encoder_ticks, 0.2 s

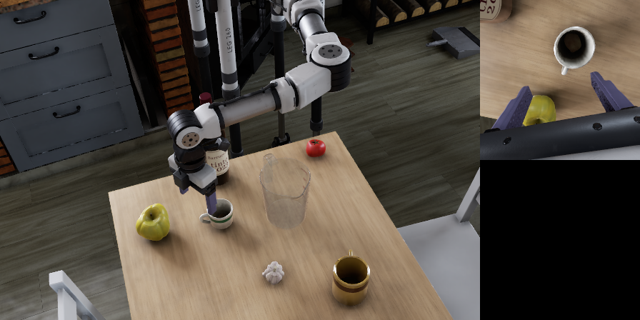R joints 8 92 91 84 -92 -88 -24, 613 -452 105, 0 -1 -100, 93 37 0, 86. Torso joints 543. Camera 1473 -652 1134, -65 24 -72, 42 91 -7
2144,3097,3089,3000,998,1047,1776,86,543

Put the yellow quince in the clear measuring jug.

2232,3106,3085,2918,995,1049,1701,95,539
